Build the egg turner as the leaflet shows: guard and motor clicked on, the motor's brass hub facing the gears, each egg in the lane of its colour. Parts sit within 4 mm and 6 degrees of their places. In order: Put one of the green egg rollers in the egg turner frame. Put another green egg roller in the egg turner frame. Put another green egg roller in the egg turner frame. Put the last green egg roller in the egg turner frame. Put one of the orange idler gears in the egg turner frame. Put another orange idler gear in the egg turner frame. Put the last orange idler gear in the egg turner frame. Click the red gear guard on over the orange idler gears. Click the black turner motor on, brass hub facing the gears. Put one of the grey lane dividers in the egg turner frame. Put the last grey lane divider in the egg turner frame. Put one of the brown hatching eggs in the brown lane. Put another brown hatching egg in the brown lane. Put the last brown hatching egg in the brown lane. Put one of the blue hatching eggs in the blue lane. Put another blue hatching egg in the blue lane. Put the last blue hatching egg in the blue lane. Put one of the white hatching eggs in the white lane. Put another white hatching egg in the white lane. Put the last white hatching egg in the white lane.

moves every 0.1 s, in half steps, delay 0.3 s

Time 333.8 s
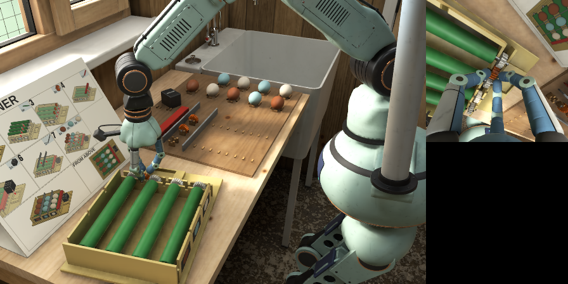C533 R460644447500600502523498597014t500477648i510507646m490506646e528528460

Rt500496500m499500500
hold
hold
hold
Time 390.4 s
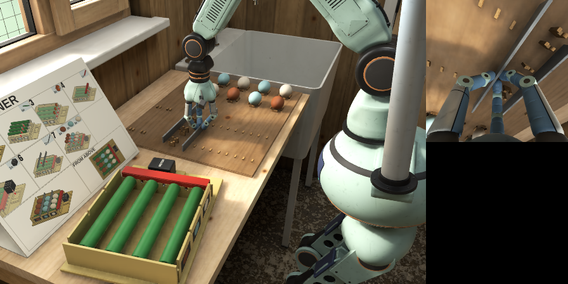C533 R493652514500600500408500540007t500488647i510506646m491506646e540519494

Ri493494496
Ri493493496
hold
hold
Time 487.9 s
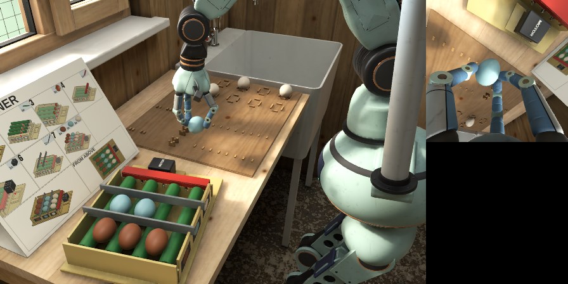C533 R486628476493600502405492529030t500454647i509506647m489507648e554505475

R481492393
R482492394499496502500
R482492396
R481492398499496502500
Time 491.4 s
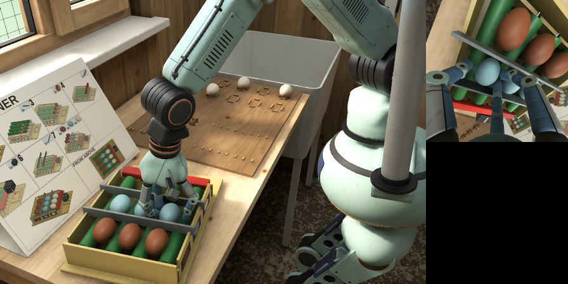C533 R474641408488599502403488522039t500444647i512508647m489507648e538521442

R509458569t500501500i501500500m497501500
R512476591499502497500
R514492605499504496500
R514500609m498501500
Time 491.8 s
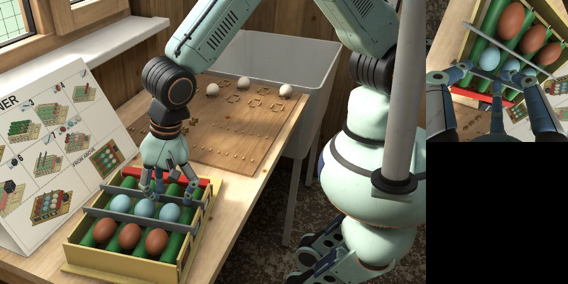C533 R475631413488599502403488523039t500444647i512508647m489507648e542517445

R514500609501504498500
R514500609501504498500m499501499
R514500609501504496500m500500499
R512500608501504496500
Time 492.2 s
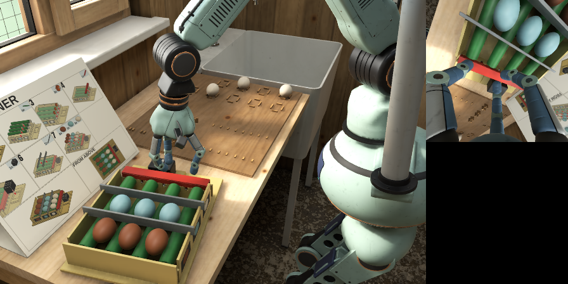C533 R478629436489599501404490525041t500445647i513508647m486508648e546510457

R514500609501504498500m501499499
R514500609501504498500
R514500609501504498500
R514500609501504496500
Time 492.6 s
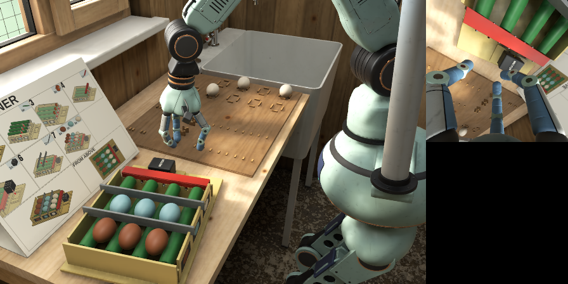C533 R481629459492600501404492528042t500445647i513508647m486508647e549507467

R515500607501504496500
R513500607501504498500
R514500609501504498500
R514500609501504498500
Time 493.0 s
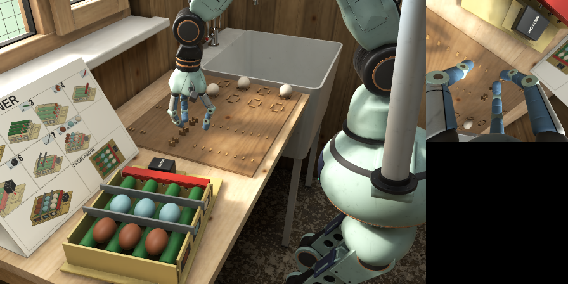C533 R485629483493600501405493531041t500445647i513508647m487507647e551506476

R512500608501504498500
R513500607501504496500
R514498609501504496500
R515500607501504498500
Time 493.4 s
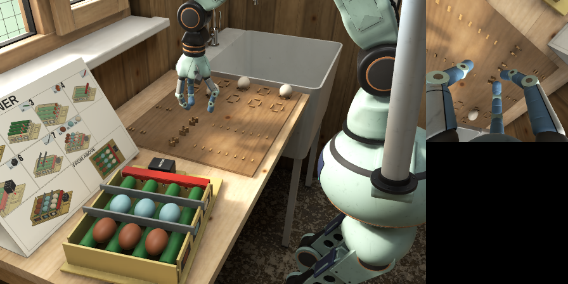C533 R488629507495600500406495533041t500445647i513508647m487507647e552507485

R513500607501504498500
R512500608
R514500611501504498500
R513500607501504496500
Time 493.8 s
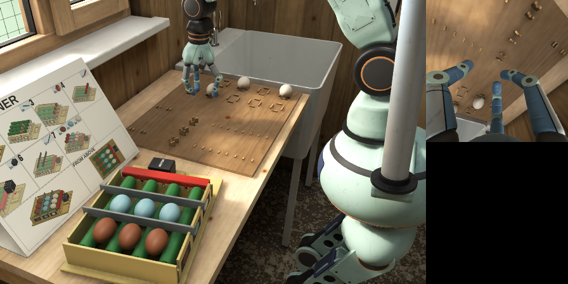C533 R491629530497600500407497536041t500445647i513508647m487507647e551510495

R513500607501504496500
R514500609501504498500
R513504607501504498500
R511520589
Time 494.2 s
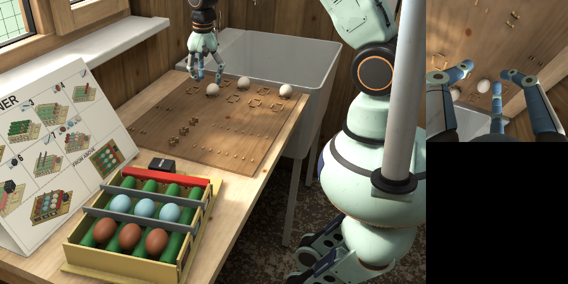C533 R494629554499600500408499538041t500445647i513508647m487507647e550516506

R510538567501502498500
R506550536
R500548511
R500532500
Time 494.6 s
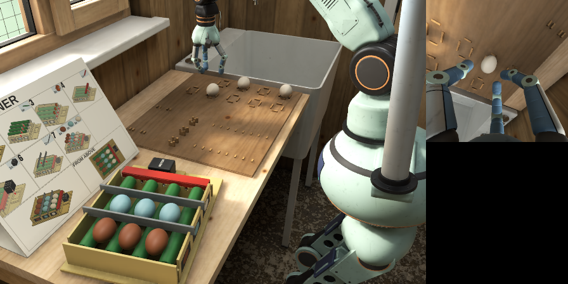C533 R497632575500600499409501541041t500445647i513508647m487507647e548526518

R501514498
hold
hold
hold
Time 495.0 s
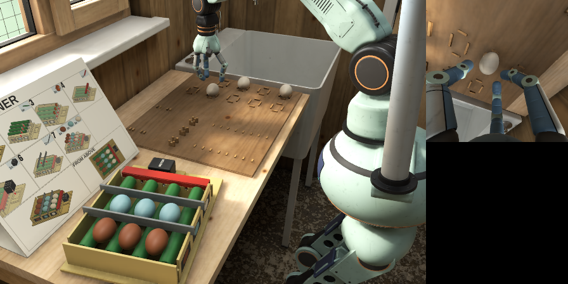C533 R498640578501600499409501541041t500445647i513508647m487507647e546532523

R498516499
R498530499
R500534500500502500500
R500528500
R500524500
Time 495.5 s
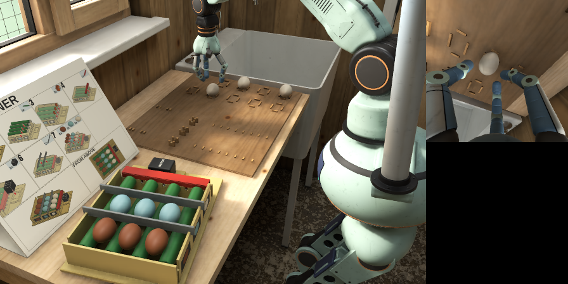C533 R497642578500600499409501541041t500445647i513508647m487507647e546533523

R500520500
R500512500
hold
hold
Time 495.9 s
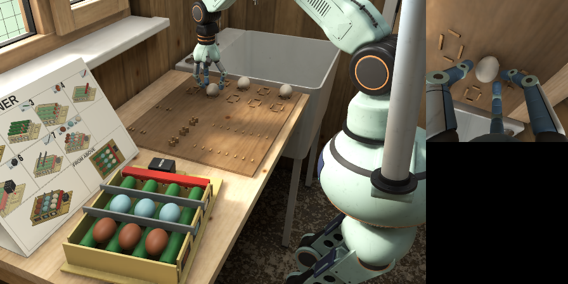C533 R497648578501600499409501542041t500445647i513508647m487507647e544536525

R500500500t500510499i498498500m503499500
hold
Rt500509500i497498500m503499500
Rt500508500i497498500m503498500
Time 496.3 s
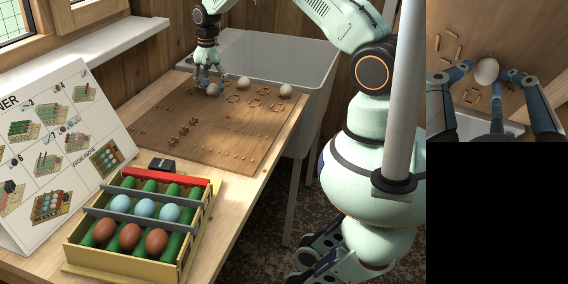C533 R497650578500600499409501542040t500446647i513508647m487507647e544537525

Rt500508500i496498499
Rt500508499i496498498
Ri496497498m503496499
hold
hold
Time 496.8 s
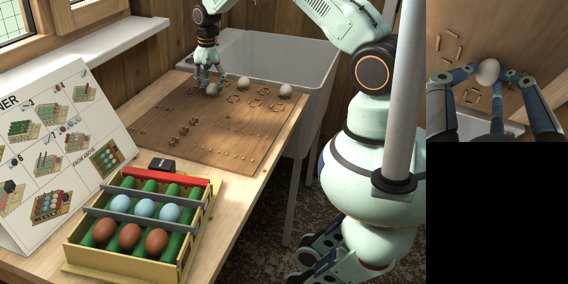C533 R497649578501600499409501542031t500454647i511506648m489507648e544537525

Ri497497499
R499500502i498497499
R499492502
R500482500
R500472500
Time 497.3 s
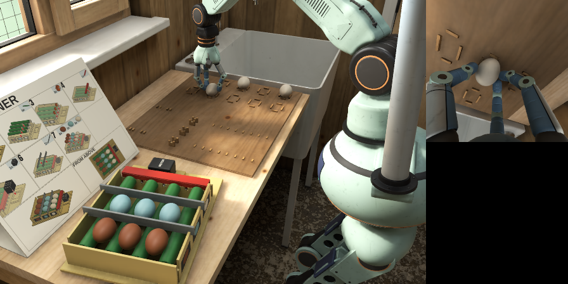C533 R497649578501600499409501542031t500454647i510506648m490506648e544537525

R500468500
R500478500
hold
hold
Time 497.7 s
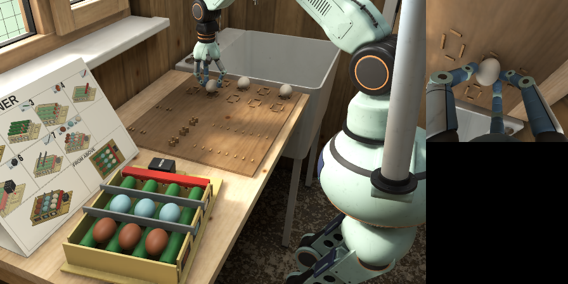C533 R497645578500600500409501542031t500454647i510506648m489507648e545535524

hold
R490496469500498500500
R480494436501498503500
R474490412501496503500
R471490403499496502500
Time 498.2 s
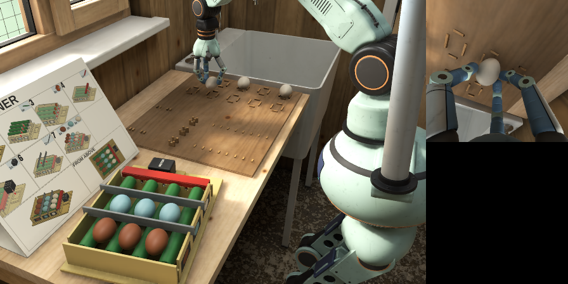C533 R497643578500600499409501542031t500454647i510506648m489507648e545532522

R470490400499496502500
R468490398499496504500
R468490398499496504500
R468490398499496502500
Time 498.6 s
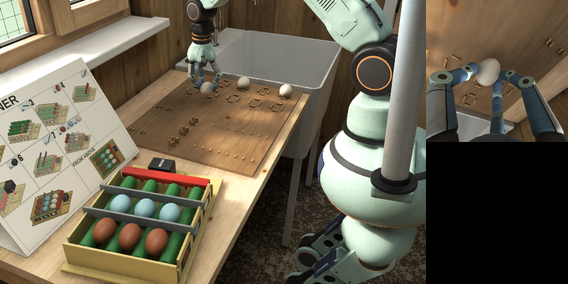C533 R492642561499600500408499539031t500454647i510506648m489507648e544526514

R468490398499496502500
R468490398499496502500
R470490400499496504500
R470490400499496504500
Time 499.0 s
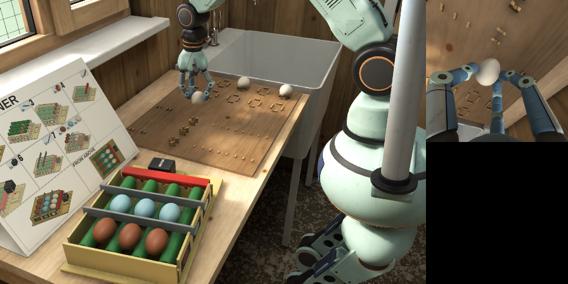C533 R485640539497600500407497537031t500454647i510506648m489507648e543520503

R470490400
R468490398499496502500
R468492399499496504500
R468490399499496504500
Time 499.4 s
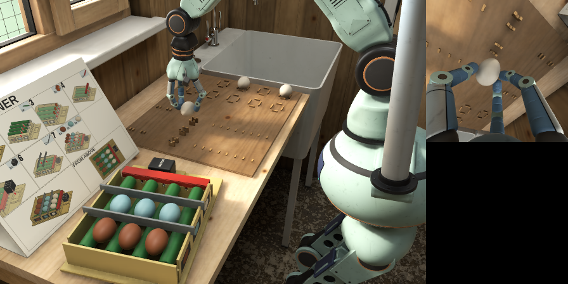C533 R478637517494600500406495534031t500454647i510506648m489507648e542517493

R470490400499496502500
R468490398499496502500
R470492400499496504500
R470492400499496504500
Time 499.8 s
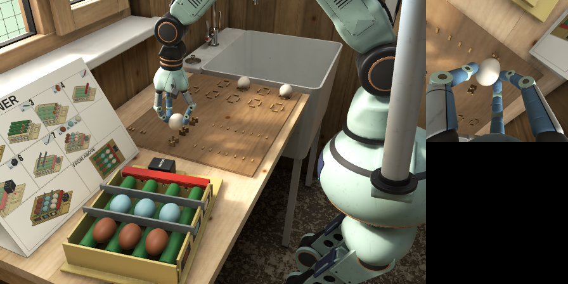C533 R471635495493600500405493532031t500454647i510506648m489507648e540515483

R470490400497496503500
R470490400497496501500
R468492399499496502500
R468494398499496504500
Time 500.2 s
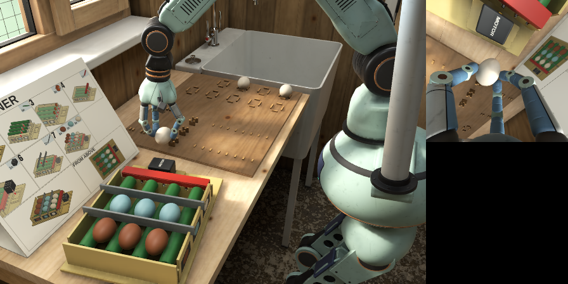C533 R464633473490600500405491529031t500454647i510506648m489507648e538516473

R470496405499496504500
R472500412499496504500
R480508431499496502500
R485514452
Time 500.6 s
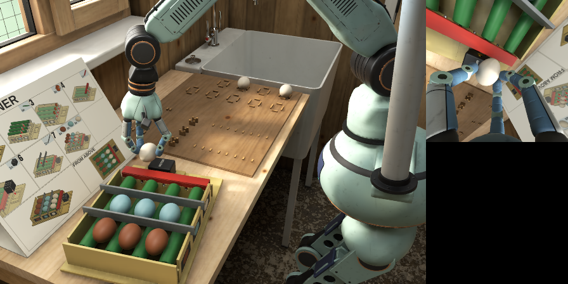C533 R458632451489599499404490526031t500454647i510506648m489507648e535519464

R490510473
R497504490499500502500
hold
hold
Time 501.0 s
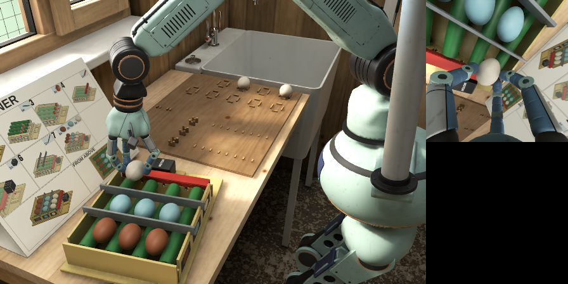C533 R453633435488599499404488524031t500454647i510506648m489507648e531524456

hold
hold
R500518500
R500534500500498500500
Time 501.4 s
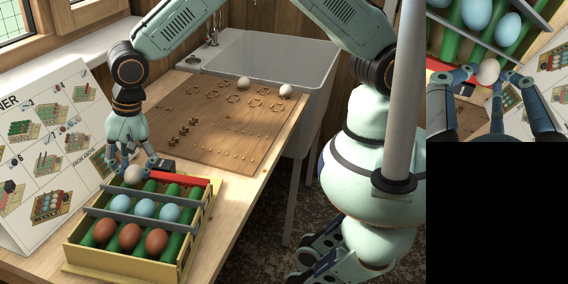C533 R452634434487599499404488524031t500454647i510506648m489507648e531525455

R499534502
R499524502
R500512500
hold
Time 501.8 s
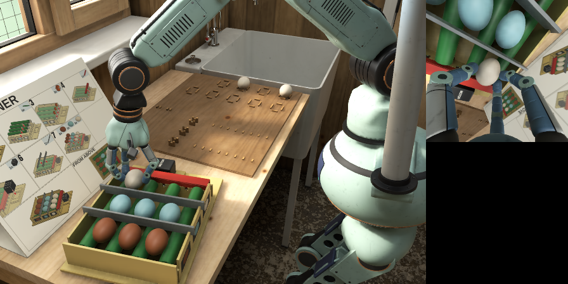C533 R452638434487599499404488523031t500454647i510506648m489507648e530526455

hold
hold
Rt500490500i503502500m501500500
Rm500501500
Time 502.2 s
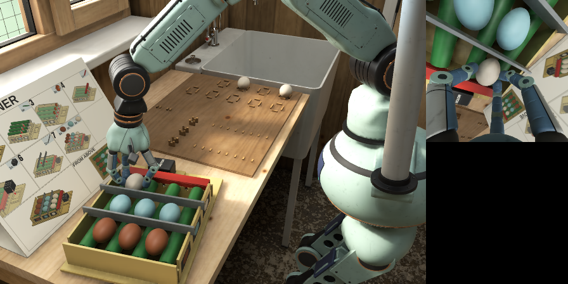C533 R452641434487599499404488523031t500454647i510506648m489507648e528528455

Rt500490500m500499500
Rt500495500i501500500m499499500
R500502500t500499500i499500500
Rt500501500
Rt500502500
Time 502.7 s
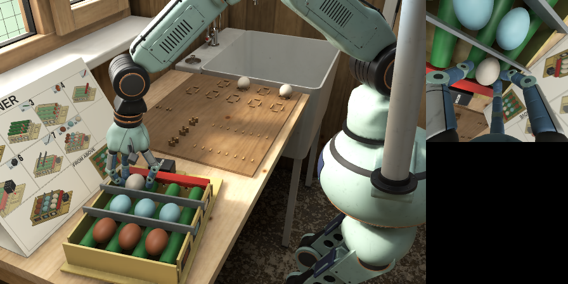C533 R452641434487599499404488523039t500445647i513508648m490507648e528528455

Ri500499500m500499500
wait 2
R503476503
R506456513m501498499
R521460543501502498500m500499499
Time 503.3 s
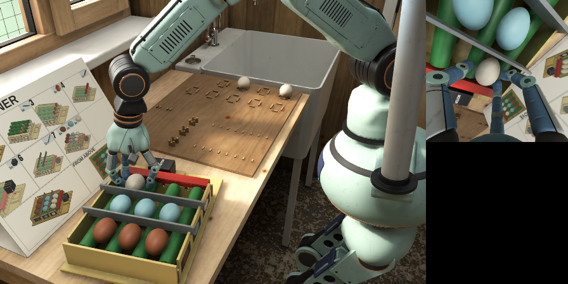C533 R452641434487599499404488523039t500445647i512507648m489507648e528528455

R535478576501504498500m498502500
R542488591499504497500i501501500m498502500
R544494596t500501500m498502500
R542498596501504496500i502501500m497501500
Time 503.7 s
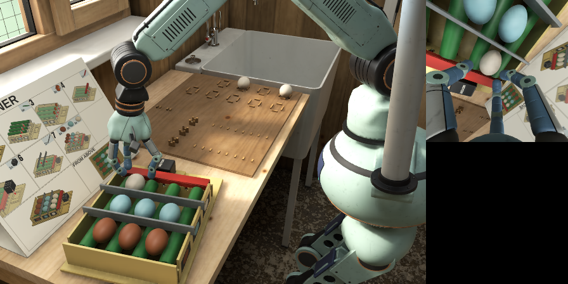C533 R454635438487599499404488524038t500445647i512507648m490505648e532523458

R544500596m498501500
R544500596501504498500i500500499m499500499
R546500597501504498500
R543500594501504496500
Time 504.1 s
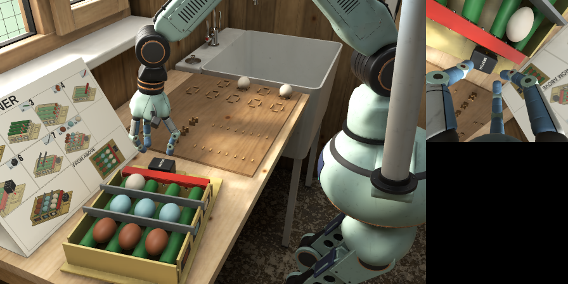C533 R464633459489599499404490526040t500446647i513508648m487508648e538516467

R544500596
R544500596501502496500
R544498598501504496500
R543500594501504496500
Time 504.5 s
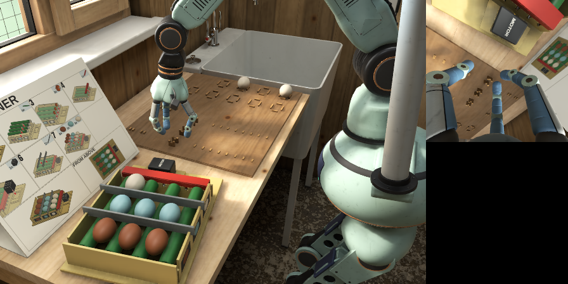C533 R473633480490600499405491529040t500446647i513508647m486508647e544512476

R544500596501504496500
R545500594
R546500597501504498500
R543500594501504498500
